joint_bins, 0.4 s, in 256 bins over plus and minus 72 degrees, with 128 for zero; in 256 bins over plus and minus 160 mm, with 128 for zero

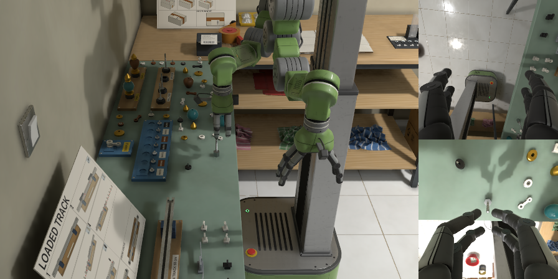R joints -63 -10 59 58 129 135 -79, 270 181 99, 0 0 -100, 4 -100 0, 17, tips 19 -19 146, 18 14 146, -18 14 146, -18 -14 145. L joints 94 -31 93 55 111 158 -160, 54 566 209, 0 0 -100, 100 7 0, 126, tips 18 74 147, 18 -74 147, -18 -74 147, -18 74 147. Torso joints 743. Base. Camera 305 1602 1016, 0 -83 -56, -100 0 -1

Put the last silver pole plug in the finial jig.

128 133 111 129 140 109 140 37 128 129 128 128 130 128 128 130 128 128 127 129 128 128 128 128 128 128 128 255 128 128 128 128 128 128 128 128 128 128 128 128 128 128 128 128
